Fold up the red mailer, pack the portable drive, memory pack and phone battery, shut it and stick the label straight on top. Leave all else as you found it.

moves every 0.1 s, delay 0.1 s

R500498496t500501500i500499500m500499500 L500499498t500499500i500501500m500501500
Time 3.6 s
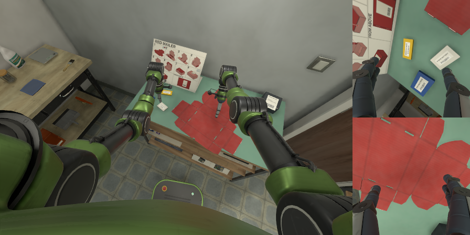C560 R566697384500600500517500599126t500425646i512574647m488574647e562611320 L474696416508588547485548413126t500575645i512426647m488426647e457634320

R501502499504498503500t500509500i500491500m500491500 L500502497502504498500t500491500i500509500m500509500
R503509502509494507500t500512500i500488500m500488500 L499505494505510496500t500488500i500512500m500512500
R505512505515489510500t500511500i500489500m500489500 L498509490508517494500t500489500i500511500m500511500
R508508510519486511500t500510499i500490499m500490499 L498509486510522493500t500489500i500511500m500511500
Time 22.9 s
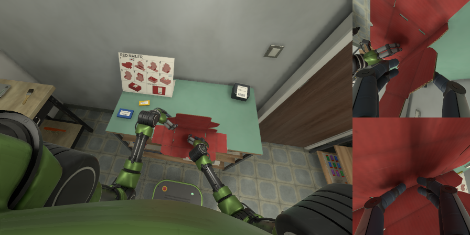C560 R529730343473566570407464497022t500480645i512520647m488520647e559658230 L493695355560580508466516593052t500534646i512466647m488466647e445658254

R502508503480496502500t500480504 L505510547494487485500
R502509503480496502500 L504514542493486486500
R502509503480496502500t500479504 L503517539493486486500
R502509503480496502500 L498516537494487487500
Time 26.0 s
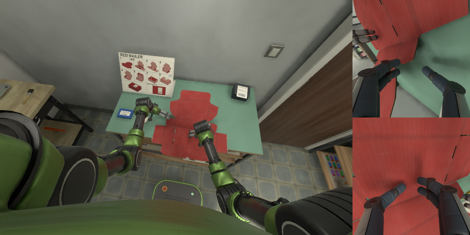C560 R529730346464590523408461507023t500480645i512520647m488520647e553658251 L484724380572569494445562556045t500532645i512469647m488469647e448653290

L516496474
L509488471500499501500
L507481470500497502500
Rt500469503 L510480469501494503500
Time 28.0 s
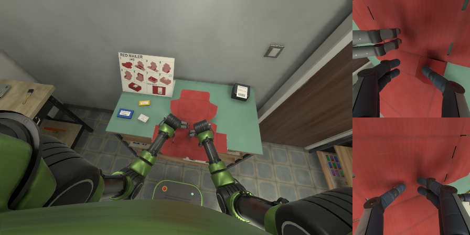C560 R529730346464590524408461507023t500480645i512520647m488520647e553658252 L509718359557578527419547535045t500531645i512469647m488469647e451658266

L458495480501502498500t500518500i500483500m500483500
L454499470502502497500t500520500i500481500m500481500
L453501463502502497500
L456502455501499498500
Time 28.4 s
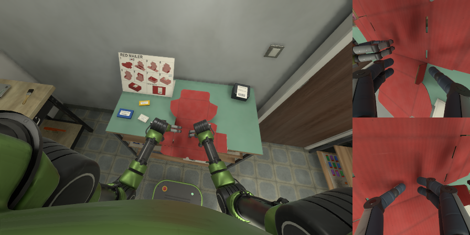C560 R529730346464590523408461507023t500480645i512520647m488520647e553658252 L494716351559576526421549537078t500548646i512453647m488453647e444658253

L461501451500495499500
L468504448499491501500
Rt500470503 L475510449499490502500
L485523453499493502500
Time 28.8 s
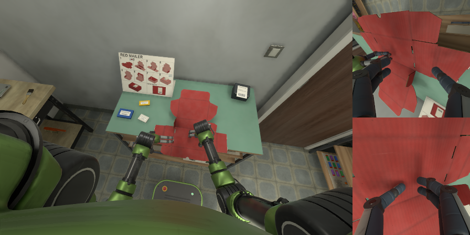C560 R529730346464590524408461507023t500479645i512520647m488520647e553658252 L480716334558576530419550532086t500553646i512449647m488449647e439654232

L496538460
L506546467
L512546473
L519532482
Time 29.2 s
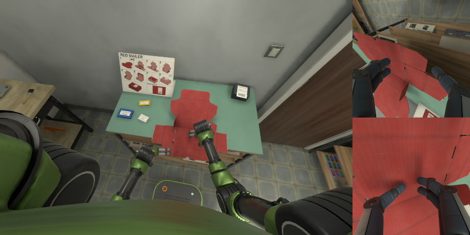C560 R529730346464590524408461507024t500479645i512520647m488520647e553658252 L478729320556576532417549528086t500553646i512449647m488449647e433650222

Rt500471504 L527513494
L526493503
L519478506
L512469505500499501500
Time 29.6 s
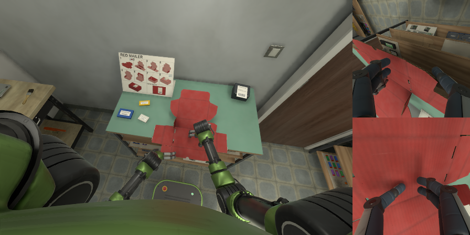C560 R529730346464590524408461507023t500479645i512520647m488520647e553658252 L486733317556576533417549528087t500553646i512449647m488449647e426650227

L511464504501499501500
L517465503503498502500
L524469501504497503500
L533477500506496504500t500499499
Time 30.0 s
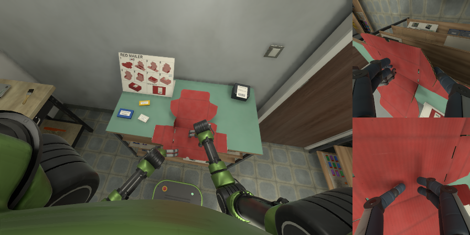C560 R529730346464590524408461507024t500479645i512520647m488520647e553658252 L490721318554576535416547527087t500553646i512449647m488449647e423650228

L538486498506496504500
L541496497507496504500
L540506496506496504500t500498500
L538516496506497504500
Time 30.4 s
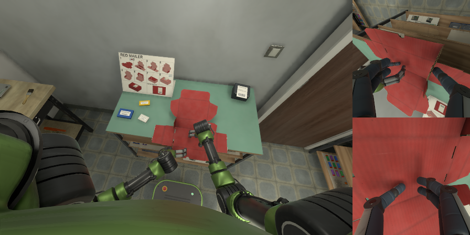C560 R529730346464590524408461507024t500479645i512520647m488520647e553658252 L502716317548576544412540526087t500554645i512449647m488449647e420653240

L533524496505497504500
L526526498
L519524499t500498501
L509513501500500500500
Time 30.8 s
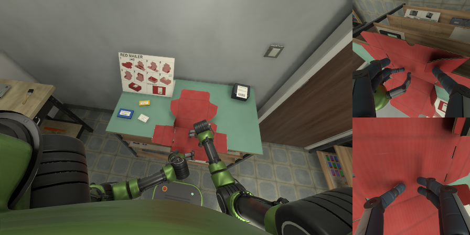C560 R529730346464590524408461507023t500479645i512520647m488520647e553658252 L513724316543575550410535525087t500553645i512449647m488449647e427656251

L500500501
L490487502
L482479503
L475476504t500501500
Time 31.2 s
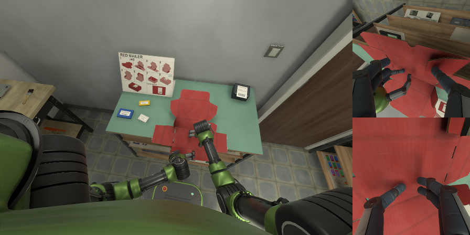C560 R529730346464590524408461507023t500480645i512520647m488520647e553658252 L512723316543575550410535525085t500551646i512449647m488449647e428656251

L469479506
L474485506
Rt500471503 L485493504t500501500
hold
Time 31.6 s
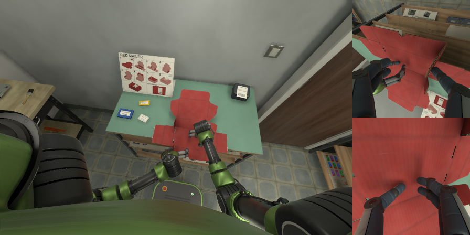C560 R529730346464590524408461507023t500479645i512520647m488520647e553658252 L503717317543575550410535525086t500552646i512449647m488449647e420654245

Rt500471503 L501500501
hold
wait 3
L501501502
hold
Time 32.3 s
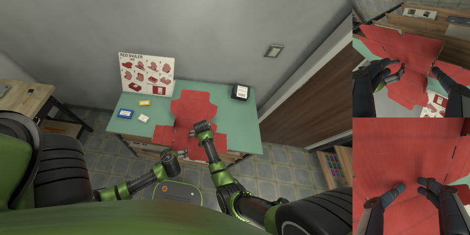C560 R529730346464590524408461507023t500479645i512520647m488520647e553658252 L502716317543575550410535525086t500552646i512449647m488449647e420653244

hold
hold
L492508495505504505500t500502500i500498500m500498500
L482516489510509509500
L474522483513512513500
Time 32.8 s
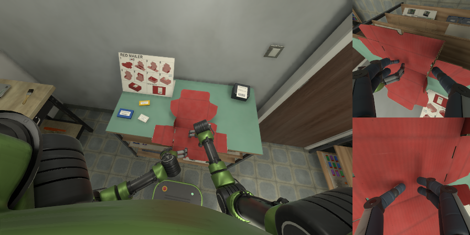C560 R529730346464590524408461507023t500480645i512520647m488520647e553658252 L501716317543575550410535525086t500552646i512449647m488449647e419653244

L472522483514513513500
L474524485514513513500
L478526489513512512500
L485532497512511510500
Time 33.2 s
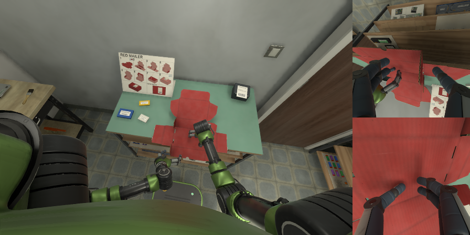C560 R529730346464590524408461507023t500479645i512520647m488520647e553658252 L491724311540572557411514544089t500554646i512447647m488447647e409650247

L492536505511510508500
L497536511511510506500
L498532514509509505500
L498521519507508503500
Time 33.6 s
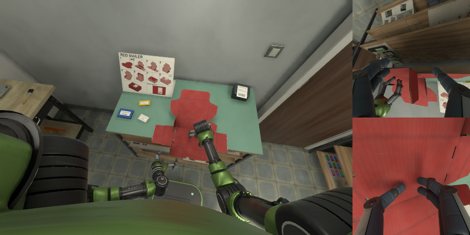C560 R529730346464590524408461507023t500479645i512520647m488520647e553658252 L487734311540568562417499555090t500554646i512447647m488447647e410651250

L498510524504506501500
L499502527502506499500
L499499527502506499500
L498493522502506500500
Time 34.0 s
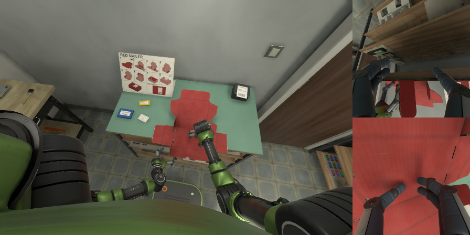C560 R529730346464590524408461507023t500479645i512520647m488520647e553658252 L486741319545564563423492563090t500554646i512447647m488447647e416652243

L497486516502506502500
L498478510502505502500
L498474507502504503500
L501472505502502503500t500501499m500503500
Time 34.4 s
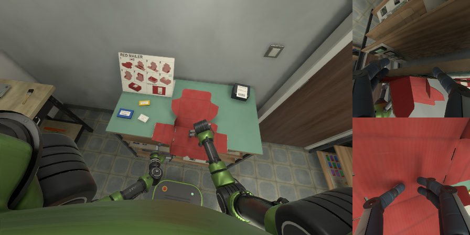C560 R529730346464590524408461507024t500478645i512520647m488520647e553658252 L484737325549563560428489569090t500553646i512447647m488445646e419651235

L506471507502499504500m500504500
Rt500473504 L511472508502496505500
L514474509502494506500
L518476510502493507500
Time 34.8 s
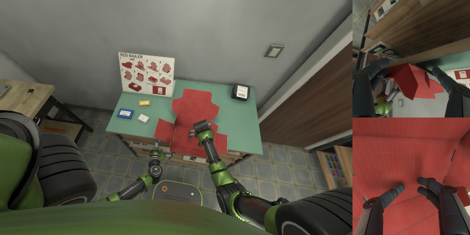C560 R529730347464590524408462507025t500478645i512520647m488520647e553658252 L485728327545564562429483569089t500553645i512447647m488447646e416650234

Rt500475503 L522479511502493508500t500501500m500501501
L524482511502495510500
L524484511503498512500
Rt500476503 L523488509504501513500
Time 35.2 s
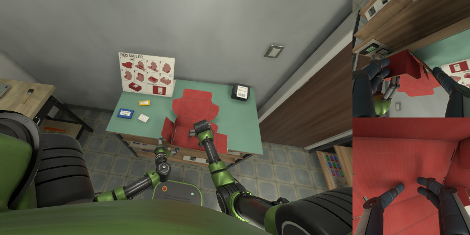C560 R530729347464590524408462507025t500477646i512520647m488520647e553658252 L490722330535566566426476563090t500554645i512447647m488447646e418652242

L523490507504503513500
Rt500476503 L522493504504504511500m500503500
L521495502503503509500
Rt500477503 L519498500502502505500t500499501
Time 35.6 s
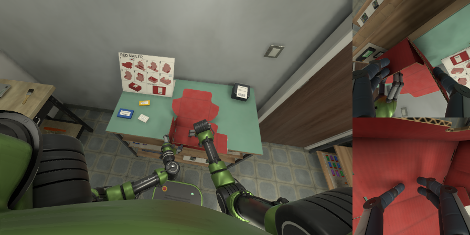C560 R529729347464590524408462507025t500478646i512520647m488520647e553658252 L497717332525568569434460563091t500555645i512447647m488446647e423655247

L518500500500501501500m500503500
L517502499499501497500
Rt500478504 L516503499498501494500t500498500
L515505499497502490500t500498500i500501500
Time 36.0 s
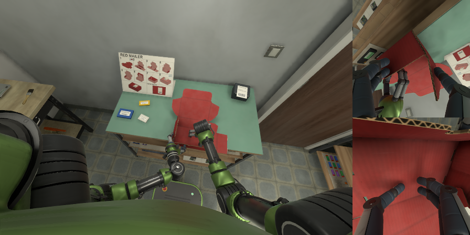C560 R529729347464590524408462507025t500478646i512520647m488520647e553658252 L502717332525568569437457564092t500556646i512447647m488447646e426656250

L513508499496504487500t500493501i500504501m500505501
L508510499496506486500t500491501i500505500
R501511494t500474502i500504500m500504500 L503512500496507488500m500503500
R498499494498501501500t500464500i500512500m500512500 L500510500497506492500t500493501
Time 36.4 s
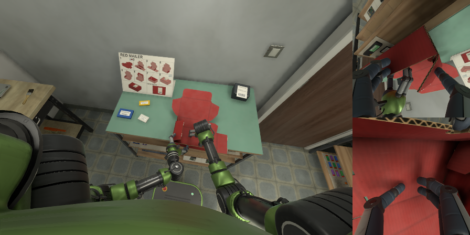C560 R529730347464590524408462507024t500478646i512520647m488520647e553658252 L506718331536566566434468568090t500557645i512450647m488450647e425655249

R497486493499502501500t500459498i500514500m500514500 Lm500501500
R507476492502499503500t500460497 L500506500498501498500t500493500i500503500m500505500
R520470494507495505500 Lt500494500i500502500m500505500
R537466495511489507500t500508500 Lt500495500i500501500m500504500
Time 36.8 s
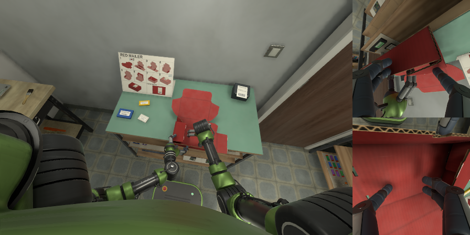C560 R529725344464590525408461507071t500444646i512532647m488532647e553658249 L506719330544564563436473572086t500554645i512453647m488450646e422655246

R548466494514485507500t500523502
R554467494516483508500t500525502 Lt500496501
R554469495517483508500t500516500 Li500499500
R551473501516485508500 Lt500496501m500502501
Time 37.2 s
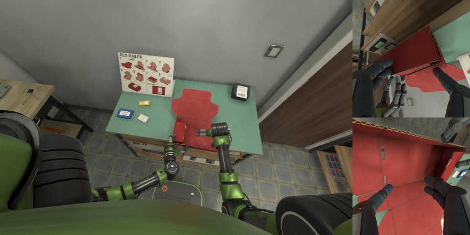C560 R543713343451582531413453486061t500456646i512534647m488534647e555659237 L505719331544564563436473572085t500554645i512454647m488451646e422655246

R547479510515488508500
R539489525512492508500t500502500
R531498539510496509500t500501500 Lm500502500
R523506551509499509500
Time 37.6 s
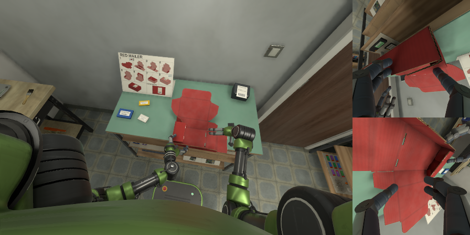C560 R560705346438570536422449464053t500464646i512534647m488534647e554659238 L505719331544564563436473572086t500555645i512453647m488451647e422655246

R520511557508501510500
R518513559507502510500 Li500499500
R517512559506502510500
R511511555506502509500
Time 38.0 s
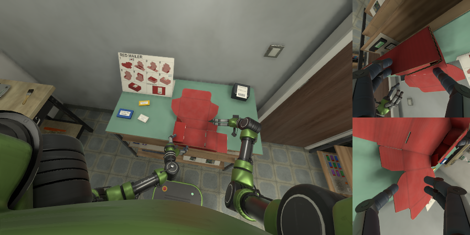C560 R567707362431559541428444458053t500464646i512534647m488534647e561657255 L505719330544564563436473572086t500555645i512453647m488451647e422655246

R502508549506502507500
R479503533505501504500 Lt500497501
R459497516504499500500
R455490496504495494500
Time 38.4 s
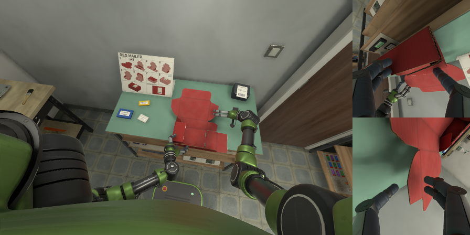C560 R568710382425547547434440455053t500464646i512534647m488534647e567652271 L505719330543564564435473571086t500555645i512453647m488451647e421654246

R466483483504492490500
R480479472504489486500
R489477467504487484500
R493477465504485483500
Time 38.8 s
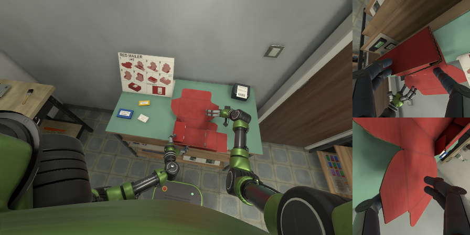C560 R556706379427553543432449447053t500464646i512534647m488534647e562655263 L506719330544564563436473572086t500555645i512453647m488451647e422655246

R494477464505485483500
R494478464504485483500
R494481464504486484500
R495485466503488486500
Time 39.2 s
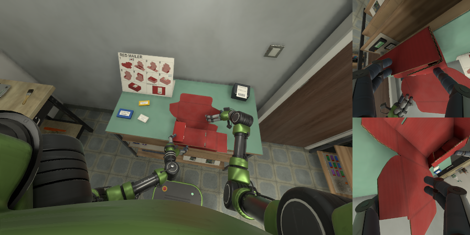C560 R554698366433566534434467433053t500464646i512534647m488534647e558658252 L505719330544564564436473571086t500555645i512453647m488452647e422655246

R495490468502490488500
R495494469501491490500t500501500
R496496471500492491500
R497498480
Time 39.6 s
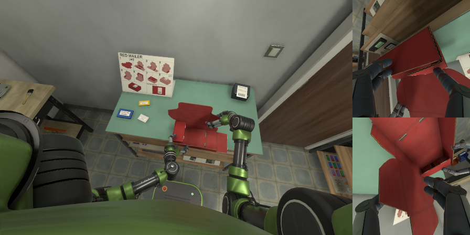C560 R552694355440575527439479423053t500464646i512534647m488534647e556658242 L505719331544564563436473572087t500556645i512453647m488452647e422655246

R499499493
R503501512500503504500
R508503527499507509500 Lt500495500
R519504531499509511500
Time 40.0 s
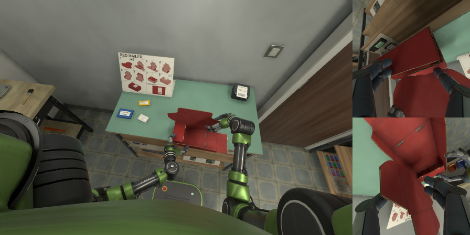C560 R552694351442578525441482421053t500464646i512534647m488534647e555659240 L505719331544564563436473572087t500556645i512453647m488451647e422655246

R529503523499508509500
R537502506498507504500
R536501489495508500500
R517502470487514497500
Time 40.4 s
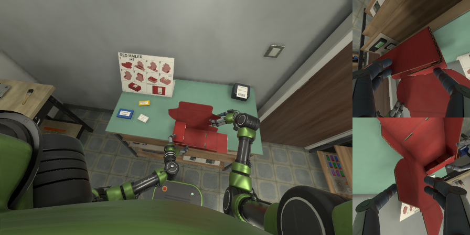C560 R559695359437571529437474427052t500465646i512534647m488534647e558658248 L505719330544564563436473572087t500556645i512453647m488451646e422654246

R497502460482519495500
R488501468485516496500
R492499483492509497500
hold
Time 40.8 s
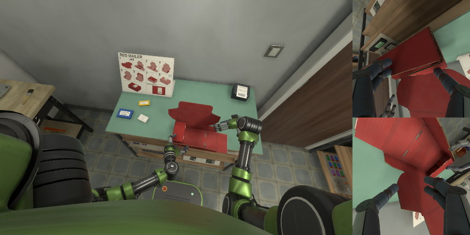C560 R564695348445579528423466446052t500465646i512534647m488534647e555659241 L505719331544564563436473572087t500556645i512453647m488451646e422655246

hold
hold
hold
hold
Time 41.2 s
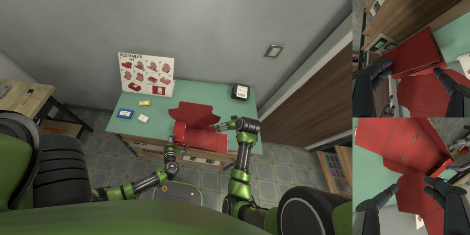C560 R563695347447580528421465449052t500465646i512534647m488534647e555659241 L505719330544564563436473572087t500556645i512453647m488451646e422655246

R499500500
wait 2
R500500500
hold
R500500500
hold
R493501493496504499500t500497500i500503500m500503500
R481502482489512497500
R465504480485518494500
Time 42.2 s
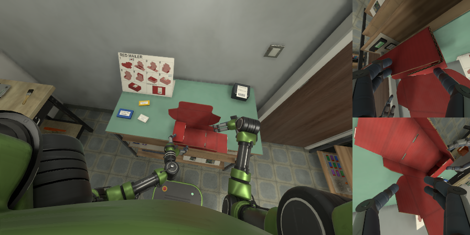C560 R563696347447580528421465450053t500465646i512535647m488535647e555659241 L505719331544564563436473572087t500556645i512453647m488451646e422655246

R451507489487519493500
R442508503490517492500
R437510512492515492500
R436510516493514493500
